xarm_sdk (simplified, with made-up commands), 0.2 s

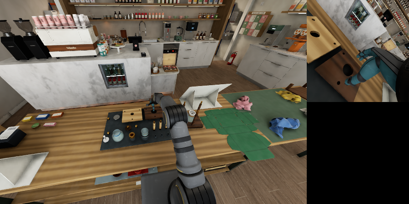R 671 56 940, 1 1 -100, 99 11 1, 72, tips 12 -3 104, 20 82 106, 5 81 105. Base. Head -9 41. Camera 23 146 1571, 74 -11 -66, -15 -99 0
arm.set_servo_cartesian([670.6, 56.5, 940.1, 179.4, -0.5, 96.1])
arm.set_gripper_position(756)
arm.move_thumb(12.2, -2.8, 104.1)
arm.move_index(19.9, 81.7, 105.5)
arm.move_middle(5.4, 81.3, 105.3)
base.move(0.0, 0.0, 0.0)
head.move(-8.6, 41.3)

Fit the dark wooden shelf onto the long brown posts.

arm.set_servo_cartesian([657.6, 41.9, 886.1, 180.0, -0.1, 92.2])
arm.set_gripper_position(752)
arm.move_thumb(12.3, -1.9, 104.1)
arm.move_index(19.8, 81.8, 105.5)
base.move(0.0, 0.2, 0.0)
head.move(-8.5, 41.3)
